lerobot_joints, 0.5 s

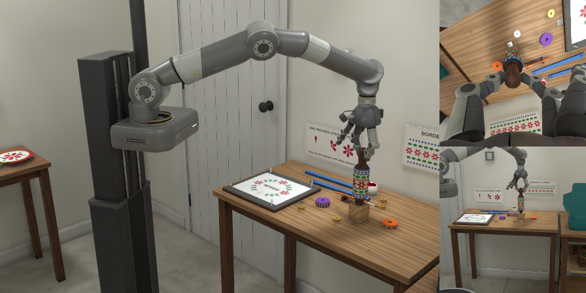R joints -15 63 24 56 -45 77 -113, 713 315 263, 0 0 -100, -62 79 0, 25, tips 0 -25 175, 30 118 163, 0 23 177, -30 118 163. Torso joints 921. Base. Camera 861 -1340 853, -37 87 -33, 93 38 -3
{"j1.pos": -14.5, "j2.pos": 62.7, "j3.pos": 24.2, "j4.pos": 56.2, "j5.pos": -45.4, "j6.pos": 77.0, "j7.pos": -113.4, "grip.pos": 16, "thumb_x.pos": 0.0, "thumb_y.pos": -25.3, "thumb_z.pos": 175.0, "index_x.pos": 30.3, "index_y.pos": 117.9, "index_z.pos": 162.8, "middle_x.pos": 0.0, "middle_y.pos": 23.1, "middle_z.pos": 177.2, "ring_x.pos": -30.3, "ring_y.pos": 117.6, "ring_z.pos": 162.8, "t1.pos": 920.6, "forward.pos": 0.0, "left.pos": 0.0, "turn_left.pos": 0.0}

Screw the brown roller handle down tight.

{"j1.pos": -18.8, "j2.pos": 61.6, "j3.pos": 14.8, "j4.pos": 56.1, "j5.pos": -35.7, "j6.pos": 75.3, "j7.pos": -58.9, "grip.pos": 7, "thumb_x.pos": 0.0, "thumb_y.pos": -2.6, "thumb_z.pos": 166.3, "index_x.pos": 30.3, "index_y.pos": 102.8, "index_z.pos": 172.9, "middle_x.pos": 0.0, "middle_y.pos": -11.8, "middle_z.pos": 161.3, "ring_x.pos": -30.3, "ring_y.pos": 102.5, "ring_z.pos": 173.0, "t1.pos": 920.6, "forward.pos": 0.0, "left.pos": 0.0, "turn_left.pos": 0.0}
